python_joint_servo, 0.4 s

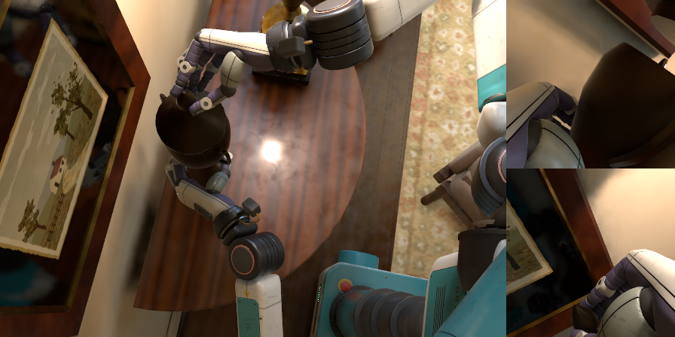R joints 76 88 -57 137 56 -49 121, 485 -233 1188, 49 72 -50, 83 -56 0, 19, tips 14 27 122, 20 61 122, 3 61 123, -12 56 120, -28 57 108. L joints 41 12 -68 106 -10 -44 129, 487 -223 964, 17 -95 -28, -98 -17 0, 68, tips 15 -6 122, 21 -91 122, 4 -86 123, -13 -85 120, -28 -86 105. Torso joints 402. Camera 343 16 1791, 5 -26 -96, -98 -19 0
right.servo_j([1.333, 1.531, -0.994, 2.399, 0.984, -0.862, 2.103])
right.gripper.move(0.019)
right.move_thumb(0.014, 0.027, 0.122)
right.move_index(0.020, 0.061, 0.122)
right.move_middle(0.003, 0.061, 0.123)
right.move_ring(-0.012, 0.056, 0.120)
right.move_little(-0.028, 0.057, 0.108)
left.servo_j([0.708, 0.209, -1.180, 1.850, -0.174, -0.773, 2.257])
left.gripper.move(0.068)
left.move_thumb(0.015, -0.006, 0.122)
left.move_index(0.021, -0.091, 0.122)
left.move_middle(0.004, -0.086, 0.123)
left.move_ring(-0.013, -0.085, 0.120)
left.move_little(-0.028, -0.086, 0.105)
torso.move(0.402)

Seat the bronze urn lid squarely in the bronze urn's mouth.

right.servo_j([1.321, 1.522, -1.002, 2.374, 1.030, -0.875, 2.065])
right.gripper.move(0.005)
right.move_thumb(0.018, 0.051, 0.113)
right.move_index(0.020, 0.048, 0.119)
right.move_middle(0.004, 0.051, 0.119)
right.move_little(-0.028, 0.058, 0.108)
left.servo_j([0.710, 0.210, -1.179, 1.854, -0.171, -0.777, 2.255])
left.gripper.move(0.053)
left.move_thumb(0.018, -0.017, 0.121)
left.move_index(0.021, -0.083, 0.123)
left.move_ring(-0.012, -0.085, 0.120)
